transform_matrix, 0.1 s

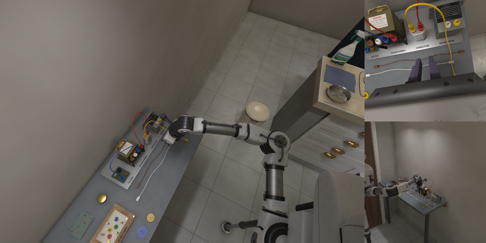R 765 -279 134, 45 -5 -89, -6 -100 2, 18. Base. Camera 575 115 960, 15 -53 -84, -92 -38 7
matrix: 0.893 -0.058 0.445 0.765 -0.041 -0.998 -0.047 -0.279 0.447 0.024 -0.894 0.134; gripper: 0.018
base: 0.000 0.000 0.000

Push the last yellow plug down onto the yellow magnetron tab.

matrix: 0.986 -0.034 0.161 0.738 -0.030 -0.999 -0.027 -0.298 0.161 0.022 -0.987 0.130
